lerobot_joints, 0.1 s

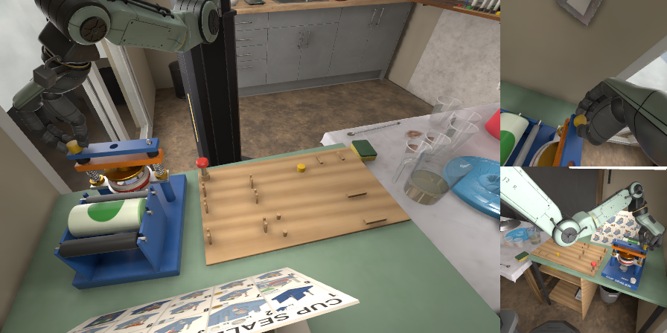R joints 58 28 82 -36 -97 66, 310 -578 1033, 0 -1 -100, -67 -74 0, 14, tips 14 37 147, 32 70 150, 7 70 149, -13 50 68. Torso joints 807. Camera 851 -519 1328, -57 44 -69, 62 79 -1
{"j1.pos": 57.7, "j2.pos": 28.2, "j3.pos": 81.7, "j4.pos": -35.9, "j5.pos": -96.7, "j6.pos": 66.1, "grip.pos": 12, "thumb_x.pos": 14.2, "thumb_y.pos": 36.7, "thumb_z.pos": 147.4, "index_x.pos": 31.8, "index_y.pos": 69.8, "index_z.pos": 149.6, "middle_x.pos": 6.9, "middle_y.pos": 70.5, "middle_z.pos": 148.9, "ring_x.pos": -13.4, "ring_y.pos": 50.4, "ring_z.pos": 68.1, "t1.pos": 806.9}

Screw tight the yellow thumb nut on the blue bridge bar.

{"j1.pos": 57.1, "j2.pos": 31.0, "j3.pos": 77.1, "j4.pos": -37.8, "j5.pos": -100.8, "j6.pos": 74.6, "grip.pos": 0, "thumb_x.pos": 27.2, "thumb_y.pos": 64.7, "thumb_z.pos": 137.4, "index_x.pos": 27.8, "index_y.pos": 55.8, "index_z.pos": 143.6, "middle_x.pos": 6.7, "middle_y.pos": 57.8, "middle_z.pos": 142.9, "ring_x.pos": -13.4, "ring_y.pos": 50.5, "ring_z.pos": 67.7, "t1.pos": 806.9}
